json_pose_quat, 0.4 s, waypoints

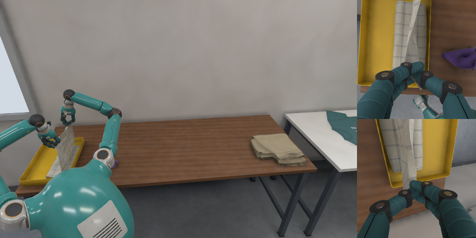R 571 -280 1036, 30 14 -94, 67 67 31, 0, tips 0 -4 145, 12 -3 145, -12 4 148. L 403 -107 1037, 26 -25 -93, -71 -70 0, 0, tips 0 1 144, 12 4 144, -12 -5 148. Base. Camera -850 285 1877, 53 -67 -52, -78 -62 0
{"right": {"position": [0.571, -0.280, 1.036], "rotation": [0.113, 0.385, 0.907, 0.125], "gripper": 0.000, "thumb": [0.000, -0.004, 0.145], "index": [0.012, -0.003, 0.145], "middle": [-0.012, 0.004, 0.148]}, "left": {"position": [0.403, -0.107, 1.037], "rotation": [0.069, 0.907, -0.379, 0.170], "gripper": 0.000, "thumb": [0.000, 0.001, 0.144], "index": [0.012, 0.004, 0.144], "middle": [-0.012, -0.005, 0.148]}, "base": [0.000, 0.000, 0.000]}

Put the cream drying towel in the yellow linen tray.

{"right": {"position": [0.554, -0.296, 0.989], "rotation": [0.068, 0.385, 0.917, 0.072], "thumb": [0.000, 0.021, 0.129], "index": [0.012, -0.020, 0.135], "middle": [-0.012, -0.020, 0.134]}, "left": {"position": [0.387, -0.124, 0.990], "rotation": [0.042, 0.917, -0.383, 0.101], "thumb": [0.000, -0.021, 0.129], "index": [0.012, 0.017, 0.135], "middle": [-0.012, 0.018, 0.135]}}
